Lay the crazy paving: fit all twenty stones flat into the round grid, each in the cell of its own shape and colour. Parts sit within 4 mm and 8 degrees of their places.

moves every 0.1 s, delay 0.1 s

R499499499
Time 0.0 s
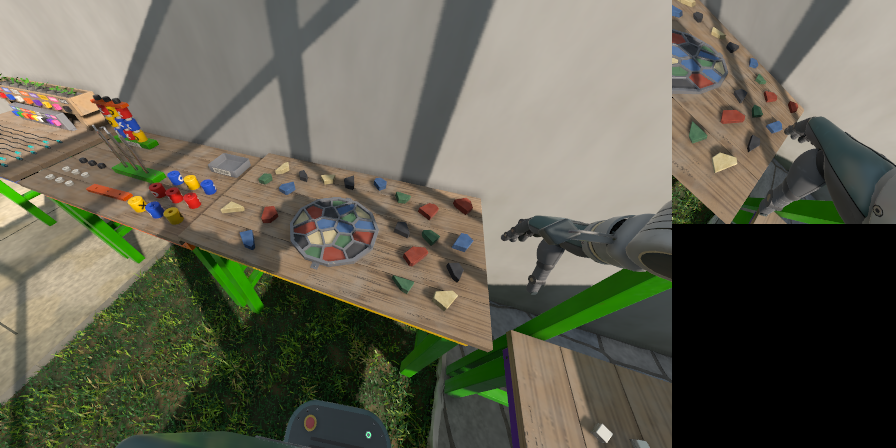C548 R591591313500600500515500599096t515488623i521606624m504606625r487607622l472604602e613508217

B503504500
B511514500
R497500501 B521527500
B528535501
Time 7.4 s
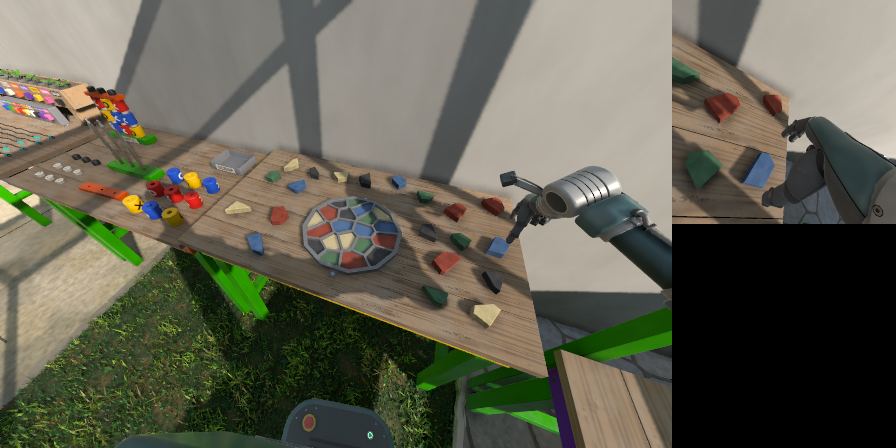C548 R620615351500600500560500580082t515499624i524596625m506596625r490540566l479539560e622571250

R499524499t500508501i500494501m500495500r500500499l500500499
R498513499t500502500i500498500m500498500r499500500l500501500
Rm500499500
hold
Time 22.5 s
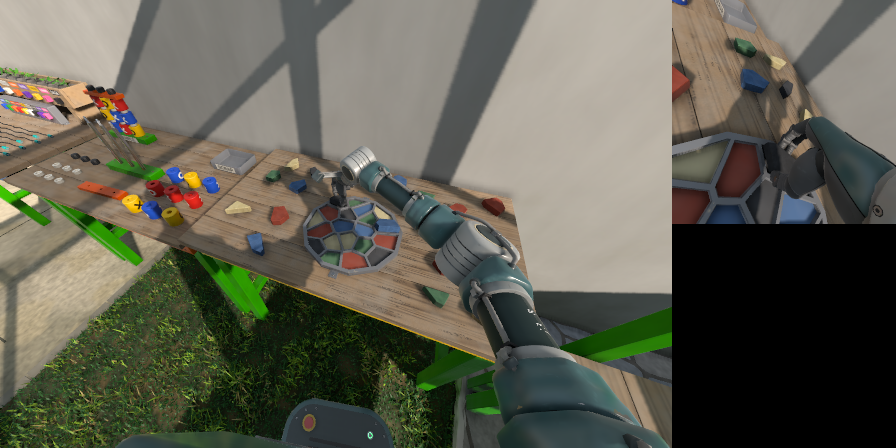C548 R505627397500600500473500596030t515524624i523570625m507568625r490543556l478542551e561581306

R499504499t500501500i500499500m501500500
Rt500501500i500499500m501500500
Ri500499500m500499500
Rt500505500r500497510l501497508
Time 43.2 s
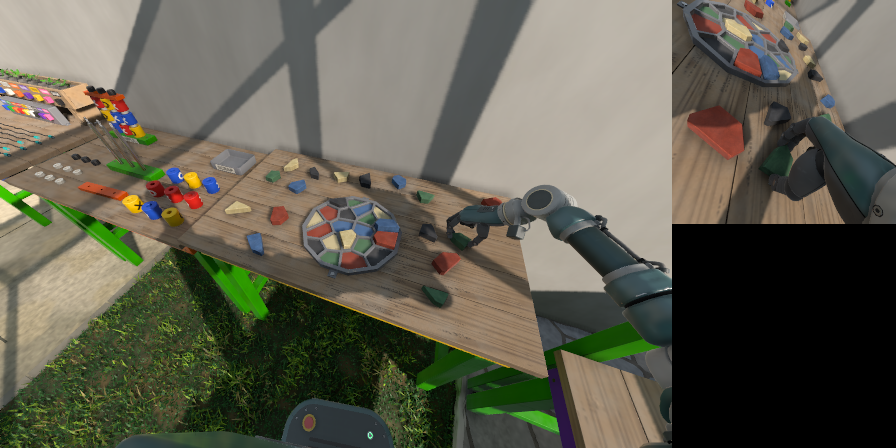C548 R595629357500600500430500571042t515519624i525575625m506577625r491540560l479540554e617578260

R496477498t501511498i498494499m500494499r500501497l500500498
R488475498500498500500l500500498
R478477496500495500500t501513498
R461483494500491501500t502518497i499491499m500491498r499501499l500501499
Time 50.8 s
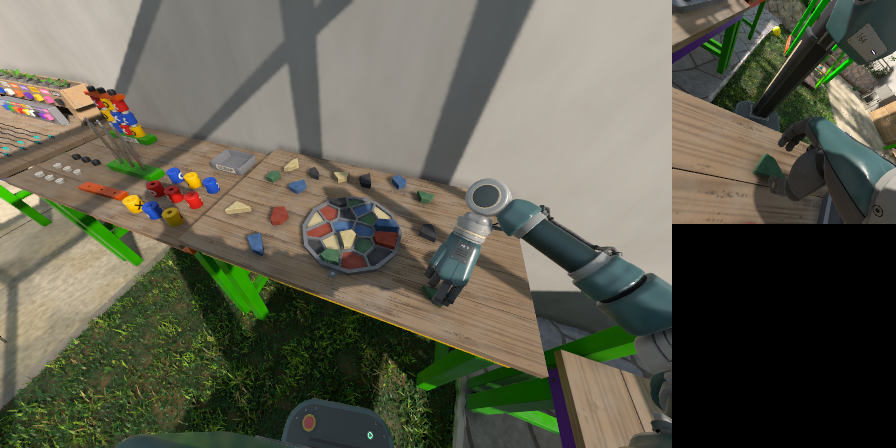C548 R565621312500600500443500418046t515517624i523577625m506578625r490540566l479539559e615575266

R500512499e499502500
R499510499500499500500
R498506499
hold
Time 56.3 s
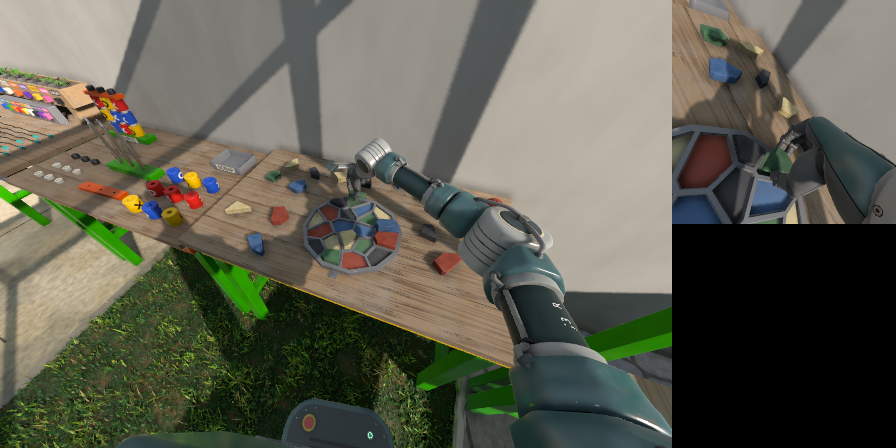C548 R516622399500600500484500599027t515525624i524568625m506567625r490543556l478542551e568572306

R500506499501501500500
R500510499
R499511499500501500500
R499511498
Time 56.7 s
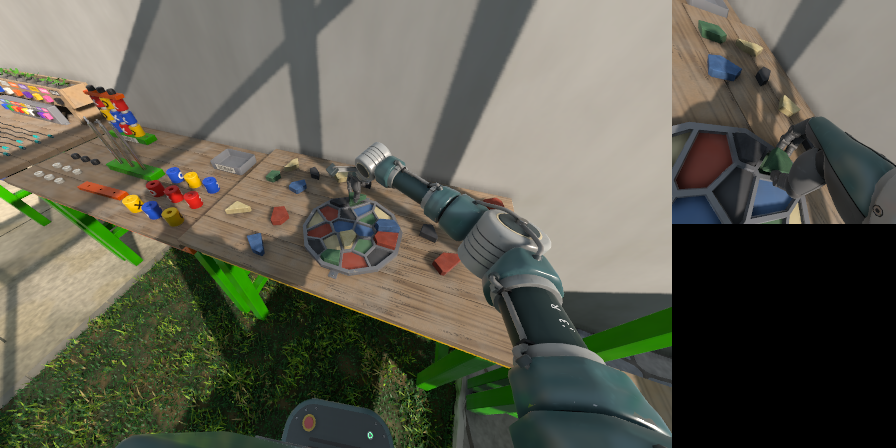C548 R517626399500600500485500599027t515525624i524568625m506567625r490543556l478542551e568574306

R499509499t502518495i498489497m500493497
R499506499t501506499i499496499m500497499
R499503499t500501500i501500500m500499500
R499502499t500501500i500499500m500499500
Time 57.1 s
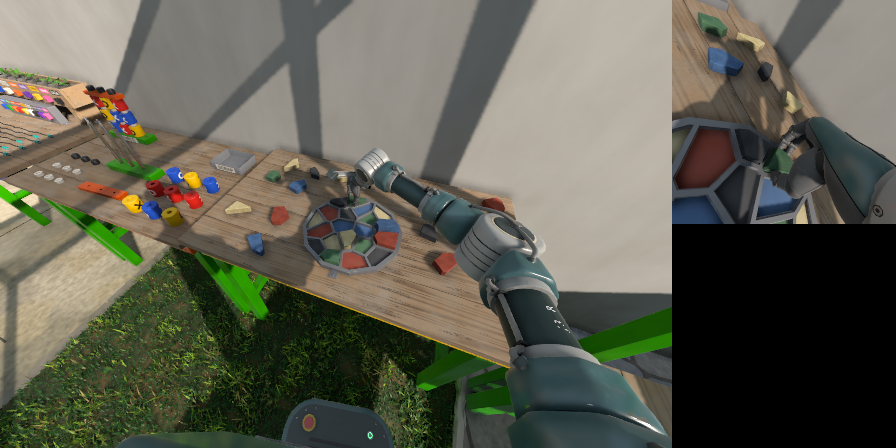C548 R517629399500600500485500599029t515524624i524569626m507567625r490543556l478542551e567576306

Rt500501500i500499500m500499500
hold
hold
Rt501503499
Rt501500499i500502499m500502499
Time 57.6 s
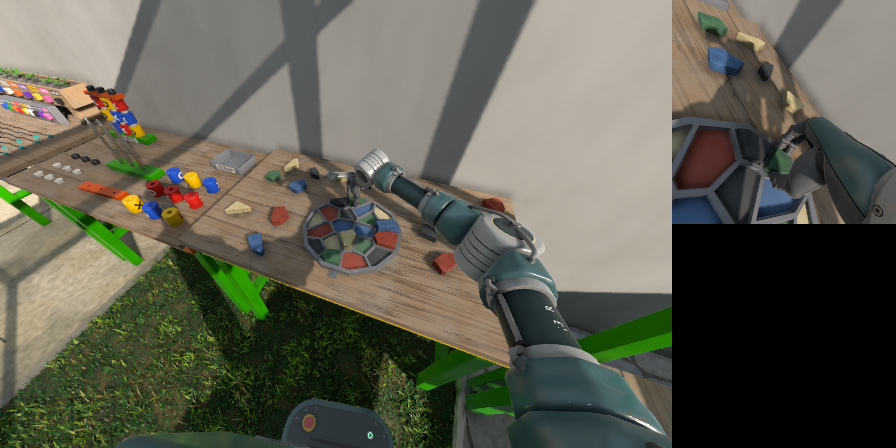C548 R517629399500600500485500599030t515523624i524569626m507568626r490543556l478542551e567576306

Rt501497499i500505499m500505499
R499499499
R499494499i499505500m500503500
R499488499i500502501m500500501
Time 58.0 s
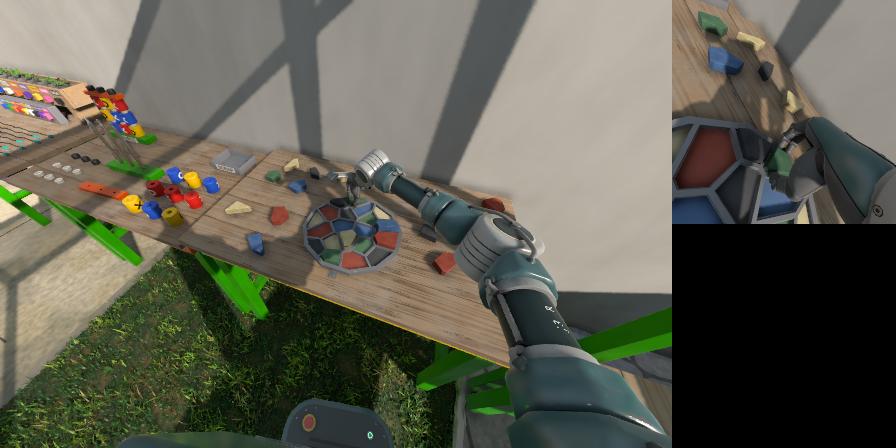C548 R516629399500600500485500599038t516520623i524574625m507572625r490543556l478542551e567576306

R499480499t499500501i500500501m500501501r500498504l500498504
R499474499i500498500r500499503l500499503
R499474499i500498500r500498507l501498506
R499480499r500499504l501500503
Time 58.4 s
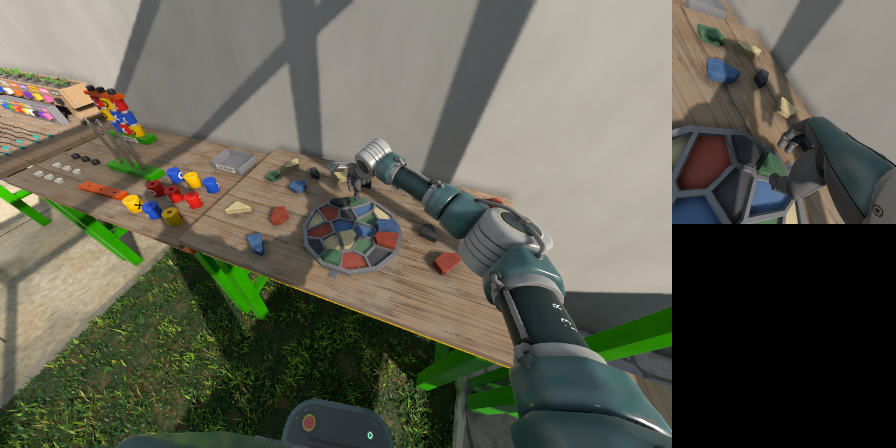C548 R516620399500600500485500599038t515520624i524573625m507573626r490542560l478540555e568572306

R499488499r500500504l500500503
Rr500500502l500500502
Rr500500502
hold
Rr500500502l501500501
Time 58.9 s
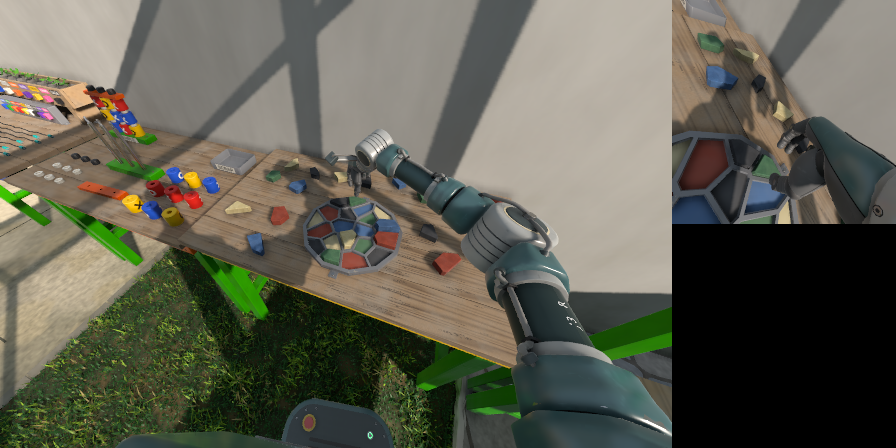C548 R516617399500600500485500599038t515520624i524573625m507573626r490541564l478540558e569570307

Rr500499501 B506498500
Rr500499501l500499501 B517496500
Rl500499501 B529493500
B538491500
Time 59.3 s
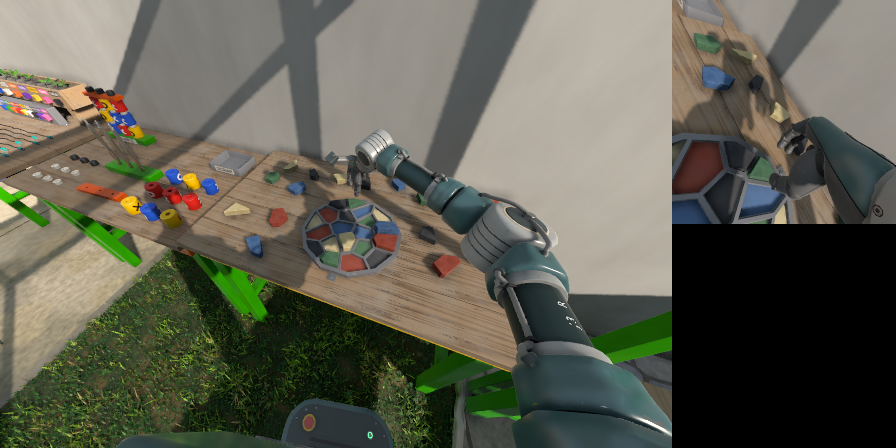C548 R517616400500600500485500599038t515520624i524573625m507573626r490540566l478539560e569571308

B542489500
B543489500
B539490500
B532492500
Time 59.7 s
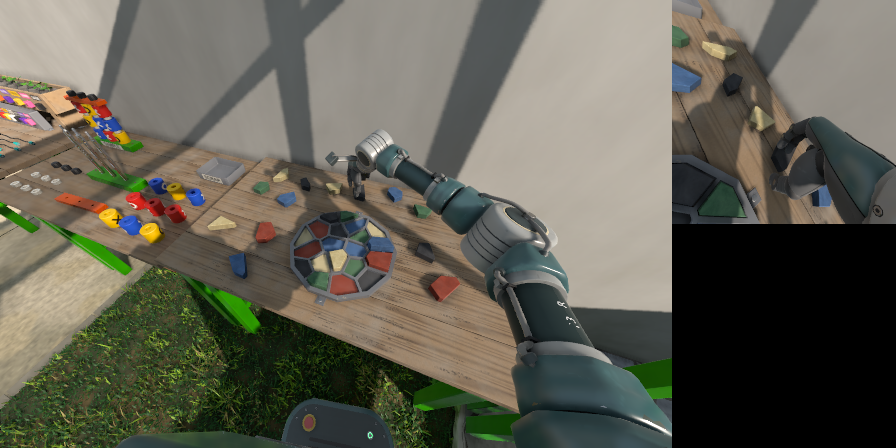C548 R516617399500600500485500599038t515520624i524573625m507573626r490540566l479539560e568570306

B521495500
B509498500
hold
hold
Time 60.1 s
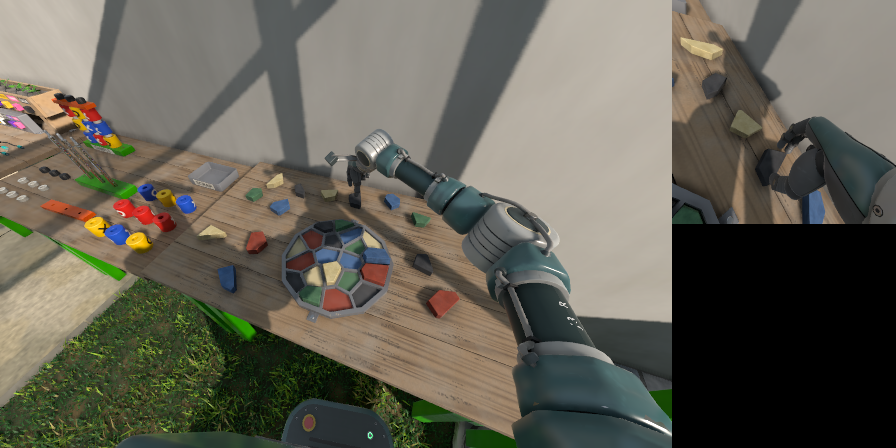C548 R516617398500600500485500599038t515520624i524573625m507573626r490540566l479539560e569570306

hold
hold
hold
hold
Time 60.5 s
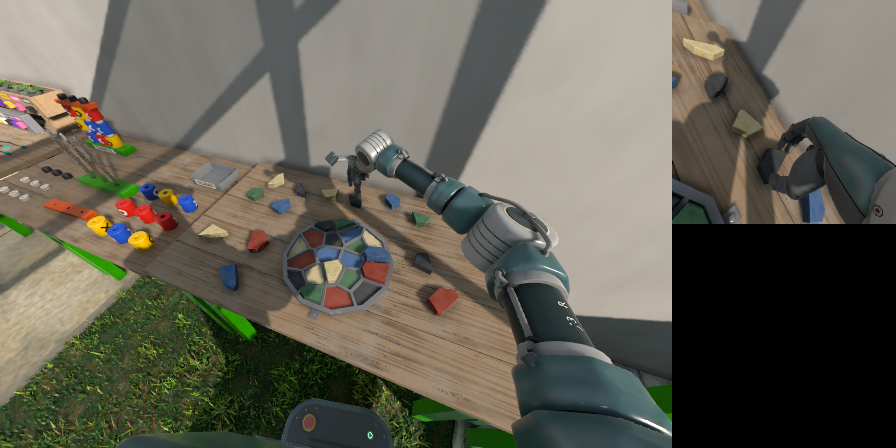C548 R516617399500600500485500599038t515520624i524573625m507573626r490540566l479539560e569571307

hold
R502499498500502500500t500498500i500502500m500502500
R508499497500504500500t500493500i500508500m500508500
R521500493500510500500t500487500i500513500m500513500
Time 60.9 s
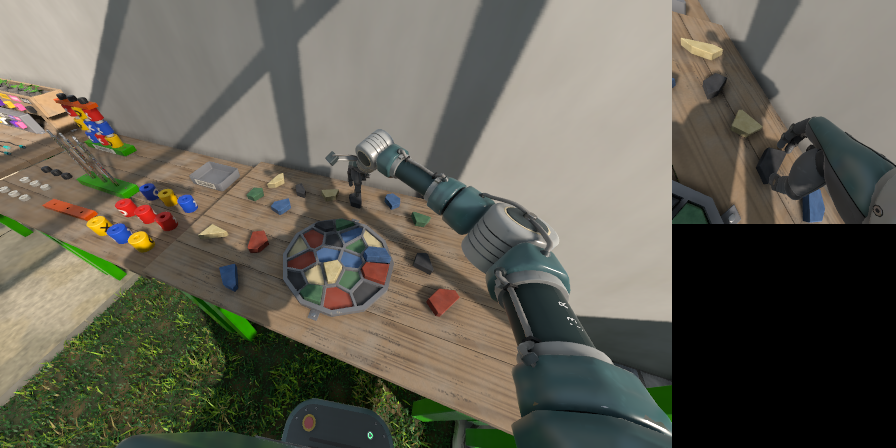C548 R518617399500600500487500599043t515518624i524576625m507576626r490540566l479539560e570571306

R534500489500517500500t500486500i500514500m500513500
R547500485500523500500
R556499483500527500500e531500485
R560499482500529499500e530498484
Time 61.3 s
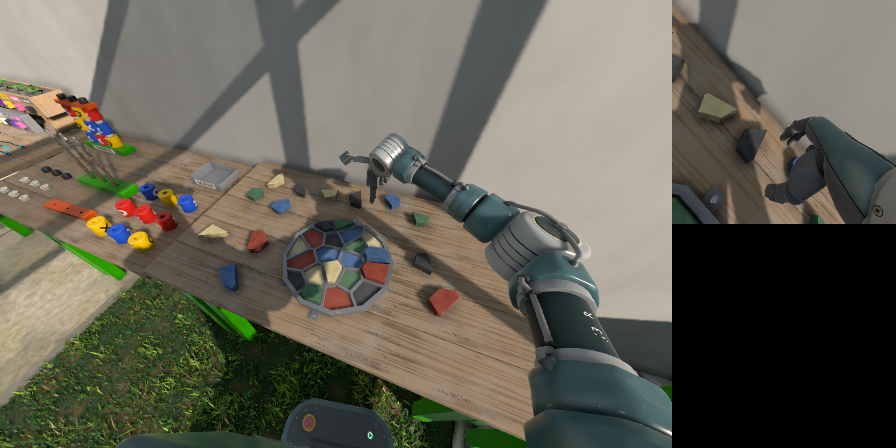C548 R537617393499600500518500598070t515505624i524589626m507589626r490540566l479539560e582571301

R561499483500530499500e526498485
R560500482500530500500e523500485
R561499482499530500500e520500486
R561499482499530499500e517499487
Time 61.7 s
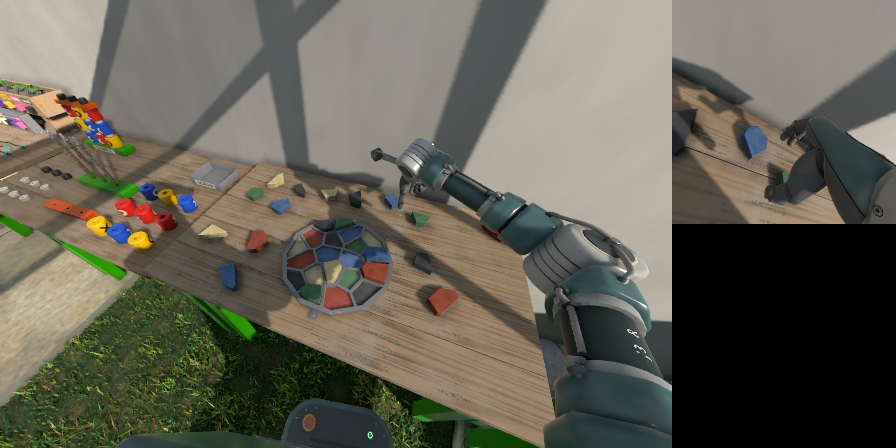C548 R562617387499600501558500581070t515504624i524590625m507589626r490540566l479539560e592571294

R561499482499530499500e515499488
R560499482500530500500e514498489
R561500482500530500500e511498492
R561499483500530499500
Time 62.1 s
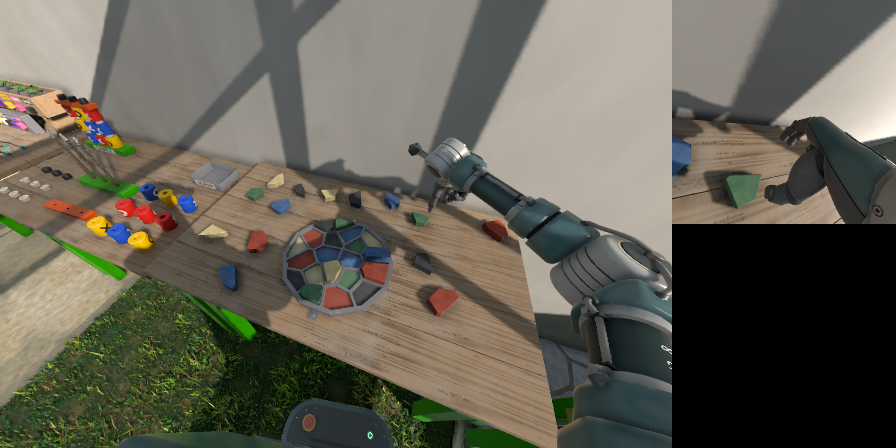C548 R588617380499600500587501549070t515504624i524590625m507589626r490540566l479539560e599570289

R561499482500530499500
R560501482500530499500
R558504483500529499500
R550511485500525500500
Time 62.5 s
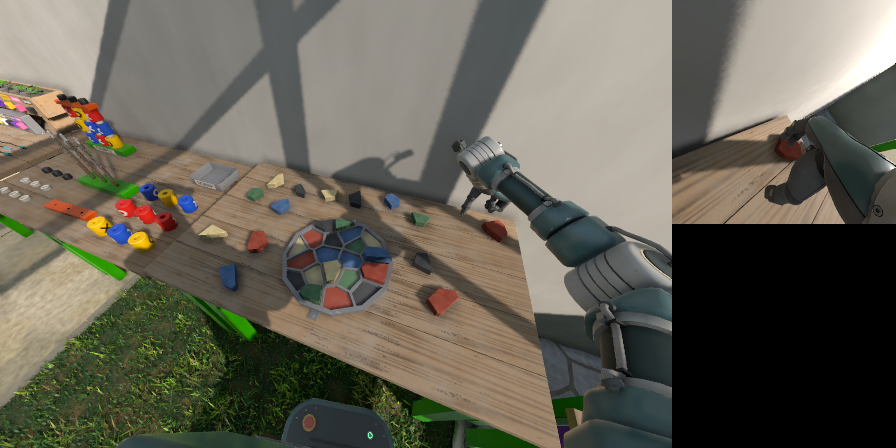C548 R614618373500600501600500508070t515504624i524590625m507589626r490540566l479539560e601570287

R540517487500520500500e495502505
R526518492500513499500e494501506
R513514496500507499500e493504507
R503507498
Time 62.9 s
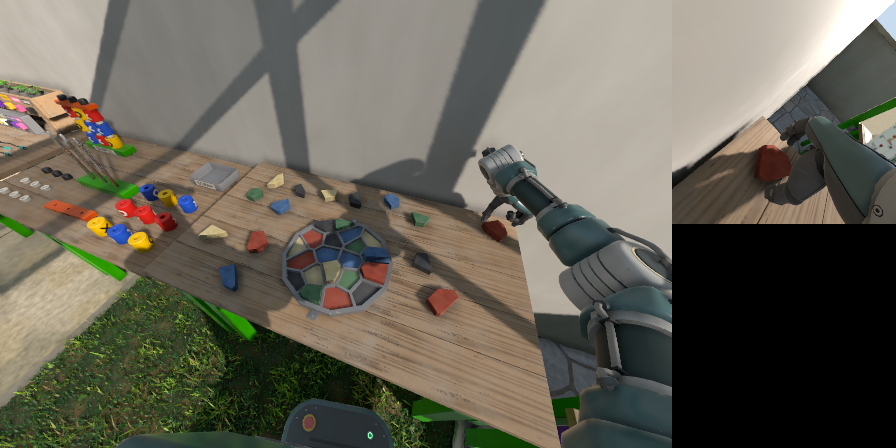C548 R627625369500600500599500486070t515504624i524590625m507589626r490540566l479539560e599571288

R499502498
hold
hold
R499503499
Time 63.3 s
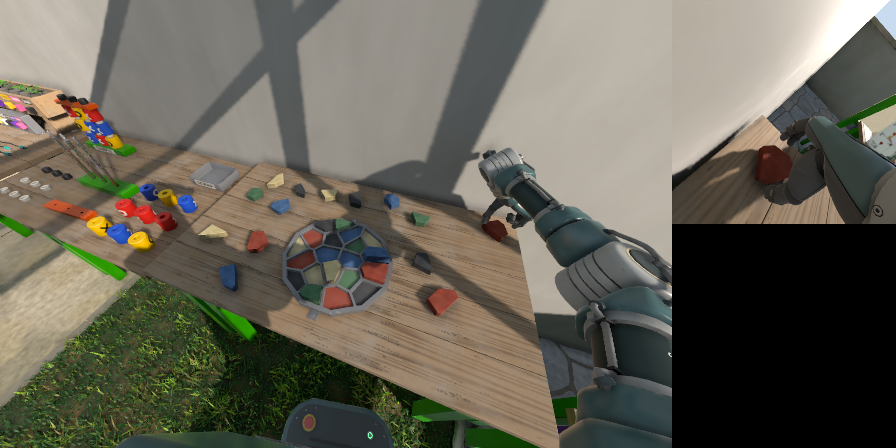C548 R627626369500600500599500486070t515504624i524590625m507589626r490540566l479539560e599572288

R499507499t500502500i500498500m500499500
R499509498t501505500m500498499l500500499
R499508499t500502500m500498500l501500500
R499506499t500505500i500498500m500497500
